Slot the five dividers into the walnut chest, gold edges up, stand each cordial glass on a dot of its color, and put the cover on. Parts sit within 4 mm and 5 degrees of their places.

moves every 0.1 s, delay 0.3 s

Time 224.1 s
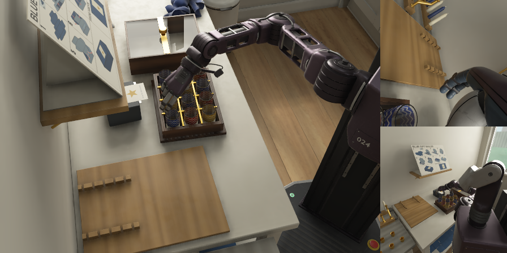C552 R487744465462593503451483415062t513502604i520576605m505577605r492534555l482533550e572715514

B476473477
B484482485
hold
hold
hold
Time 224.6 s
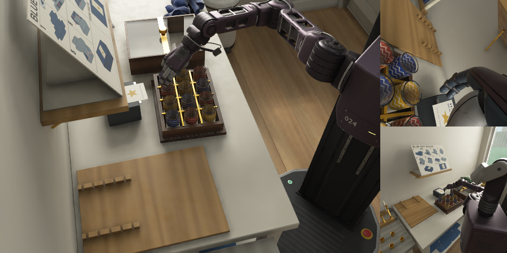C552 R487745492463593505445482418062t513502604i520576605m505577605r492534555l482533550e574715533

hold
hold
hold
hold
R499499508500505498500t500502500i500499500
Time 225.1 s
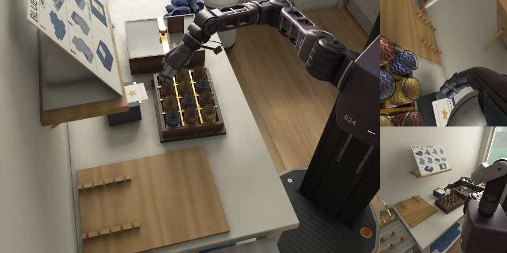C552 R487744492463593506445483418062t513502604i520576605m505577605r492534555l482533550e575715535

R497500519500511497500t500507501i500497501m500497500l500500499
R495500527499515496500t500502500i500499500m500499500l501500500
R494500532499517495500i500499500m500499500
R494499533498518495500
R494499533498518495500e499499500
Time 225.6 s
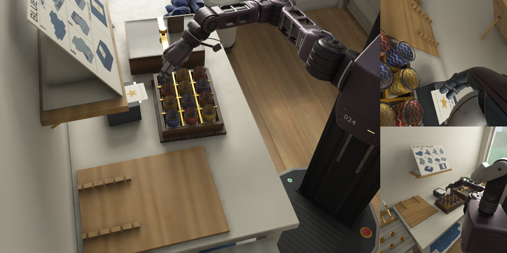C552 R486744499467594509434484427056t513506605i520575606m505575605r492534555l482533550e576714536

R494499533498518495500
R494500533498518495500
R494500533497518495500
R494499533497518496500
R495499532497518496500
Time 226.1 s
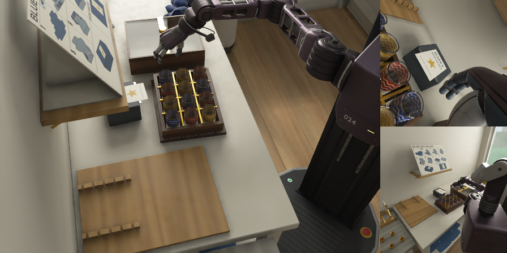C552 R483744518481597514412489453058t513504604i520575605m505575605r492534555l483533550e576712536

R495499532497518496500
R494499533497518497500
R494500533496518497500
R495500533496518498500
R495499533496518498500
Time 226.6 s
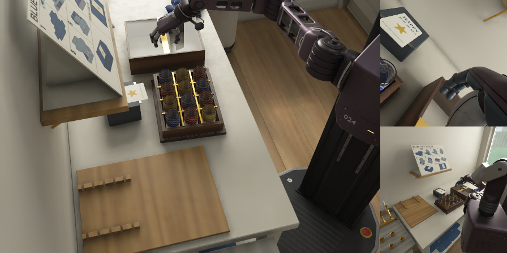C552 R481744537492599511401494485058t513504604i520575605m505575605r492534555l483533550e573709536

R494499532496518498500
R495499531496517498500
R496499527497515499500
R497499521497512500500
R498499511499507500500
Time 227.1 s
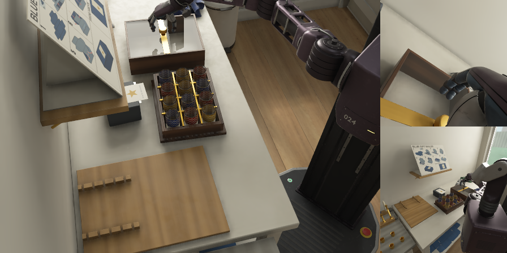C552 R478744554499600503402499518058t513504604i520575605m505575605r492534555l483533550e566706534

hold
hold
hold
R501507497t500512500i500489500m500488500
R501514496
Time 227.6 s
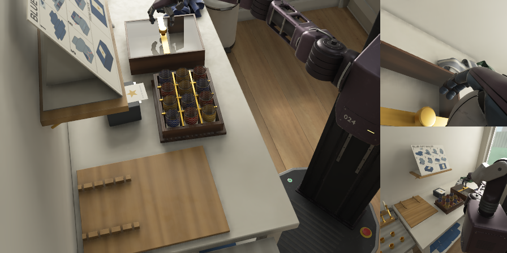C552 R477744560500600500404500529058t513504604i520575605m505575605r492534555l483533550e563705532

R500517496t500502500i500501500m500498500
R500517497t500506499i500498499m500498499l500500499
R500517498t500503500i500496500m500497500l499500500e498512497
R501515499i500495500m500496500l500500499e498512497
R500509499t500508499i499494499m500494499r500500498l500500498e497505498
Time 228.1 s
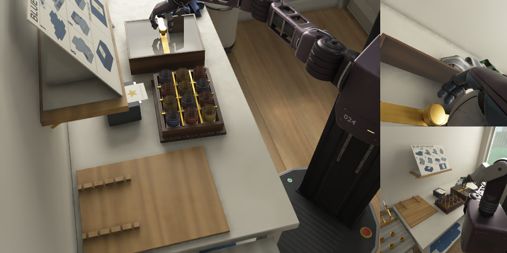C552 R477751560500600501404500529043t513513604i520569606m505567605r492534555l482533550e563708532

Rt500502500i500498500m500498500r500500501l501500500
R501499498t500498500i500499500m500501500r500500501l500500501
Ri500501501m500502501
Ri500501500m500501500
hold
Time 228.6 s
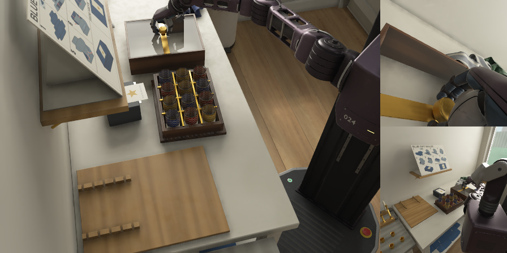C552 R477756560500600500404500529030t513519604i520562605m505562605r492534555l482533550e563710532

hold
Rt500512500i500488500m500488500
hold
Rt500511500i500491500m500490500
Rt500501499i500501499m500499498r500500499
Rt501507497i499501498m499496496r500500498l501500498
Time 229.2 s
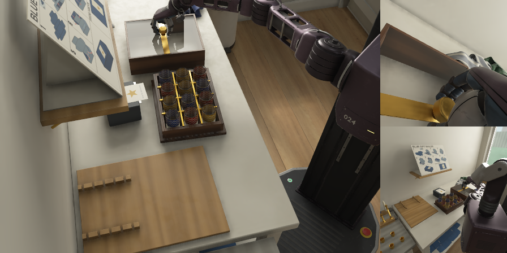C552 R477755560500600500404500529020t513522605i520554606m506557606r492534556l482533550e563710532

Rt501512496i499497498m499494496r500500497
hold
Rt501512497i500496499m500491497r500500498l501500498
Rm500490497r500500498
Rr500500498l500500498
R500497499r500500498l500500498
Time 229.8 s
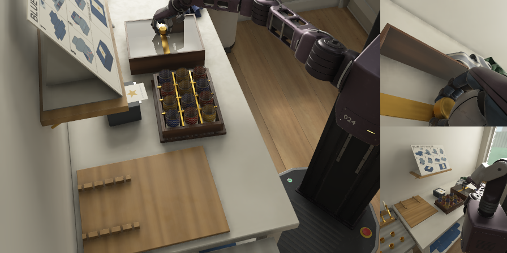C552 R477756560500600501404500529018t513524604i520551604m506558605r492534552l483533547e563711532

R500494498
R500491498499500500500r500500498l500500498
R501487498
R501483497500500500500
R501476497t501512496i499493498m499494498r500501499l500501499
R500471497i498491498m499497499
R501468498r500501499
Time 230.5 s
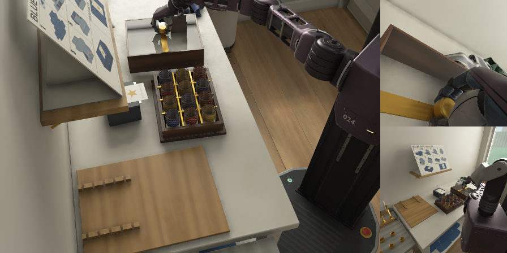C552 R477753560500600500404500529014t513526604i520553604m506553604r492534549l482533544e563709532

R501464498t501511497m500496499l500501499
R502459497500499500500
R503459492500495500500
R506464484501491501500r499501499
R509474477501487501500e509493504
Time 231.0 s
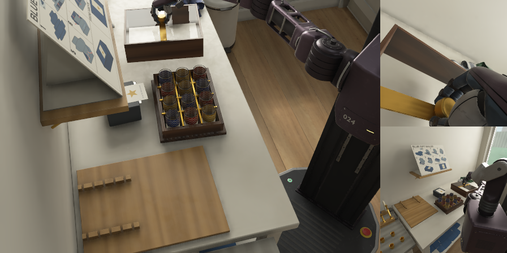C552 R477738560500600500404500529014t513526604i519552605m505553605r492535548l482534543e563703532

R511486474501483501500e512497505
R512495472501482501500e514501505
R511499471500482501500e511504504
R511499471500482501500e511499504
R511499471500481501500e510499503
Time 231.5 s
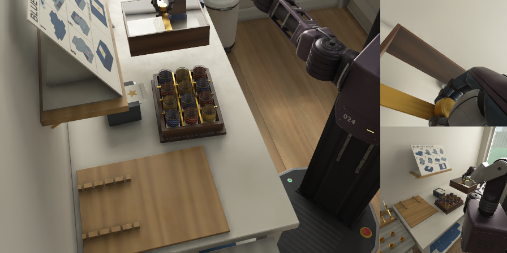C552 R480726550498600501400498507014t513526604i519552605m505553605r491535547l482535543e568700535

R512498471500481501500e508503502
R512498471499481501500e506502502
R511498472499482501500e507498502
R511498472500482501500e506498501
R512498471500482501500e504499501
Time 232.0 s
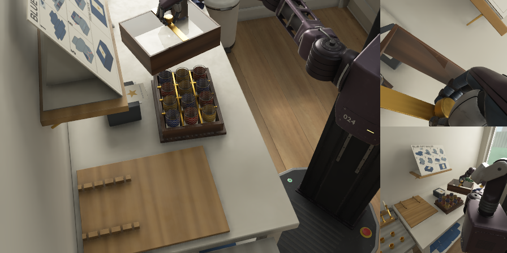C552 R486726536496600501404496474014t513525604i519552605m505553605r491535547l482535543e574701537

R512498472500482501500e503498501
R511498471499481501500e501499500
R511499471499482501500e499499500
R511499471499482501500e498496500
R511498472499482501500t500511496r500501500e497496500
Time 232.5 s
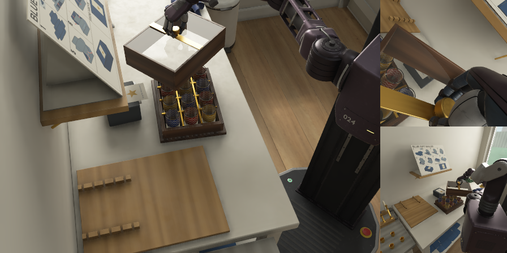C552 R491727522494600500418495443014t513525604i519552605m505553605r491535547l482535543e577700537

R511497472499482501500
R511498473499482501500
R510498474499483501500
R509498477499485501500
R508497480500487501500
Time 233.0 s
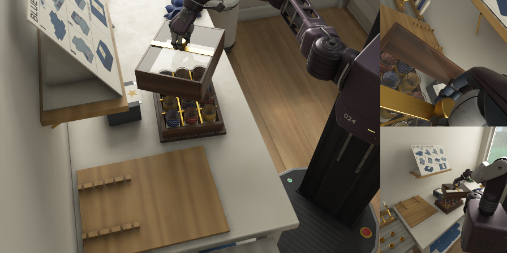C552 R497728507492600496441492420014t512525604i519552605m505553605r491536547l482535543e576699537

R507497482500489500500
R506497484499491500500
R506498487499492500500
R505498490500494500500
R503497493500496501500
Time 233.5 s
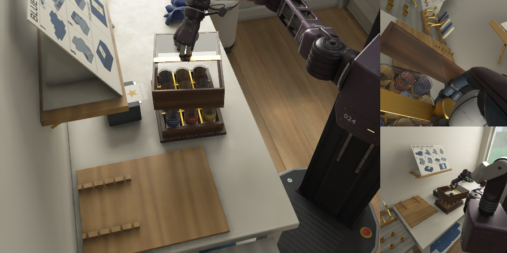C552 R501728496493600493463491407014t511525603i519551605m505553605r491536547l482535543e573701536

R502496495
R502497497500499500500
Rt502511498i499492497
R501497499
hold
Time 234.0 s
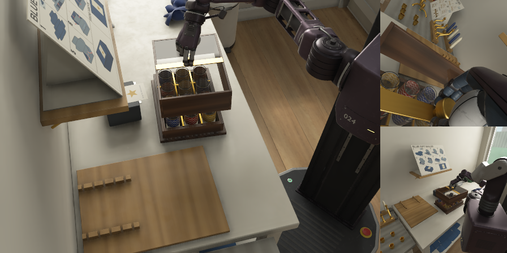C552 R502728493492599492471490405014t511525603i519551605m505553605r491536547l482535543e572701536

hold
hold
R501496498
hold
hold
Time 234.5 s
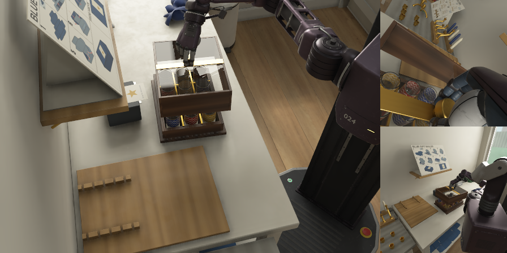C552 R502728493493599492471490405014t512525604i519551604m505553605r491536547l482535543e572701536

R502497499
hold
R501498499
R501504499500499502500e503498501
R502512499500498504500e506496502
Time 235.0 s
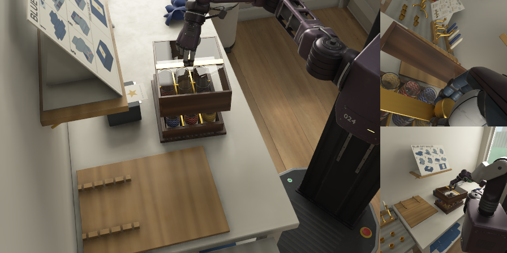C552 R502728492493599492471490405014t512525604i519551604m505553605r491536547l482535543e572701536

R503517499500498505500e507500502
R503519499500498505500
R502517499499498505500
R502515499499498504500
R501509498
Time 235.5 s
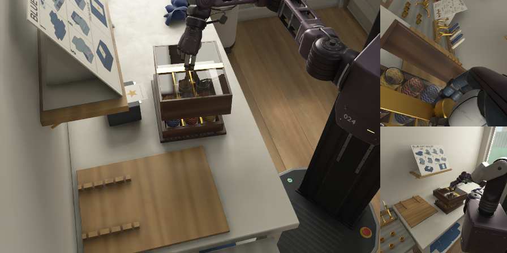C552 R503735492488599492474489404014t512525604i519551604m505553605r491536547l482535543e575702537

R499503496
R497499493
R496498492
R497498492
R498498493
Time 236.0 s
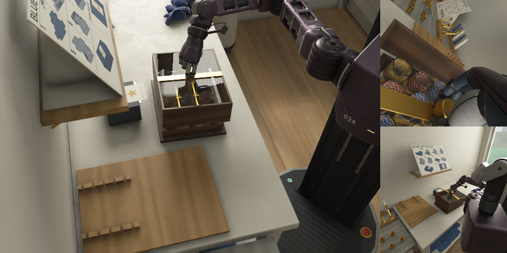C552 R502742492484598491477487404014t512525604i519551604m505552605r491536547l482535543e575704537

R499499495
R500501497501500500500
R500503497
R499505497502500499500
R499505497503500498500
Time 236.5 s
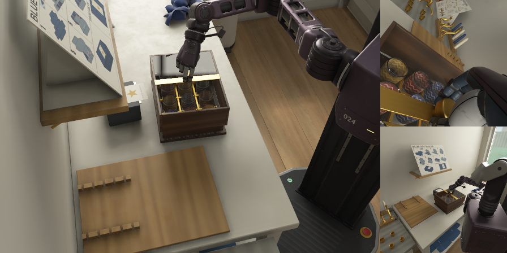C552 R500743489484598491477487404014t512525604i519551604m505553605r491536547l482535543e573704536

R500504498503500497500
R501501498
hold
hold
R501501499501500499500
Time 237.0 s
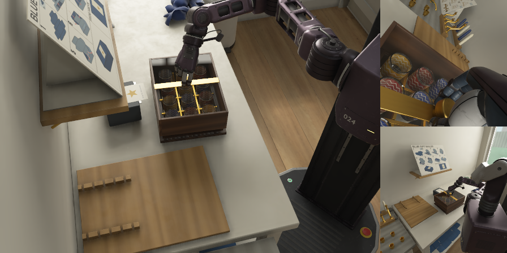C552 R500747489487599496476493403014t512525604i519551604m505552605r491536547l482535543e571703536

R501506499502500498500
R500508499503500498500
R500506499
R501504498501500499500
R501503498
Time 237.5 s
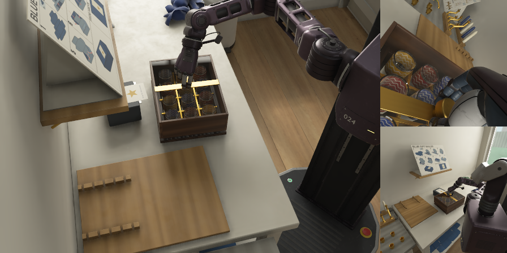C552 R500750489490599498476496403014t512525604i519551604m505552605r491536547l482535543e569703535

hold
R501498499
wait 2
R501500499t501506499i499496499m500499500
Rt500499500i500499500m500499500
Rt500498500i500502500m500502500
Rt500496500i500504500m500504500
Rt500490500i500511500m500512500r500500501l500500501
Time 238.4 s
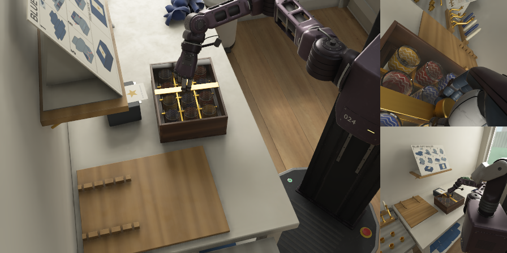C552 R500752489490600499476496403015t512524605i519551604m505552605r491536547l482535543e569703535

Rt500479500i500525501m500525500r500500503l500499504
Ri500521501m500522500r500499504l500499503
Rm500512500r500498506l501499505
Rt501496500
Rm500499500l501499503
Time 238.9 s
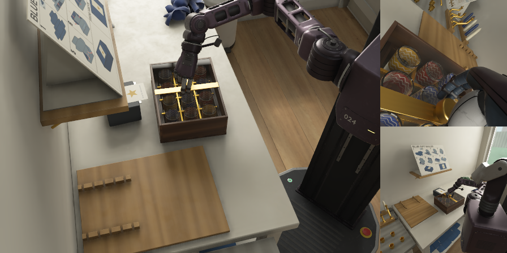C552 R500753489491600499476497403055t512506605i519573606m505574605r491536550l481534545e569703535

R500493499r500500502
R500482499l500500501
R502472498l500500501
R505466497
R510465496
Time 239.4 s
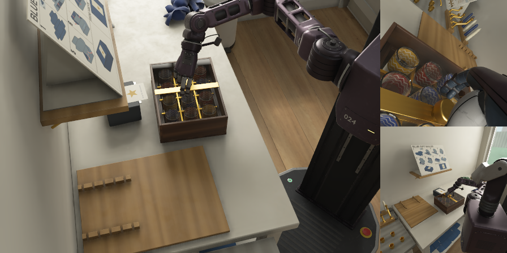C552 R500751489491600499476497403062t513502605i519577605m505577605r491534555l482533549e569702535

R517467494
R519471494
R518476494e512487503
R513483495e509486502
Re504494501
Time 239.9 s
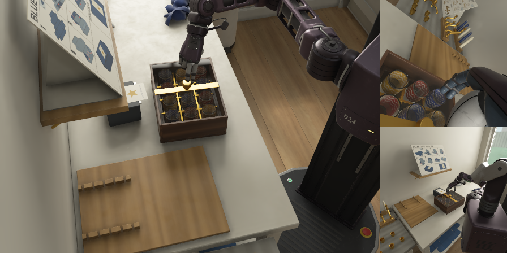C552 R506732487490600499476497403062t513502605i519577605m505577605r491534555l482533550e573698536

hold
hold
R500500498
hold
hold
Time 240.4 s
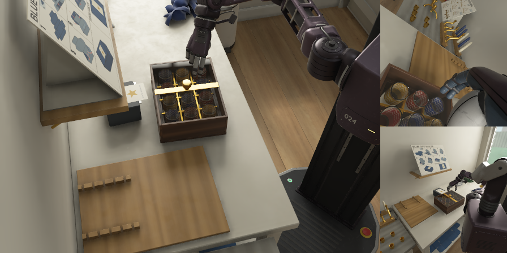C552 R509728486491600499476497403062t513502605i519577605m505577605r491534555l482533550e576694537

hold
hold
hold
hold
hold
